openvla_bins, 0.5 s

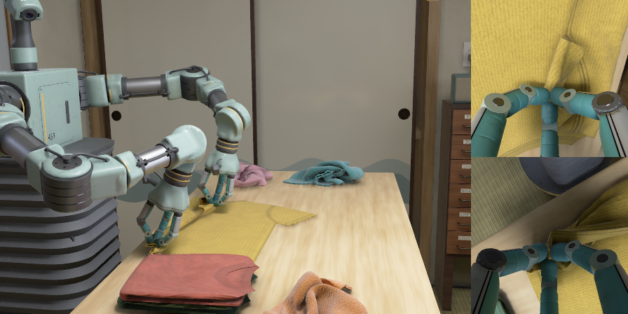R -184 189 1299, -34 91 26, 89 22 39, 3, tips 0 -10 144, 8 5 143, -8 4 143. L -59 123 1576, -22 94 25, -93 -12 -36, 1, tips 0 10 144, 7 -4 144, -7 -4 143. Base. Camera 1290, -3 -98 -20

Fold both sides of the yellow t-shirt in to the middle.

130 130 128 128 131 123 0 128 122 132 135 132 134 122 132 133 130 133 129 126 129 123 0 128 135 132 135 125 134 121 124 134 128 128 128
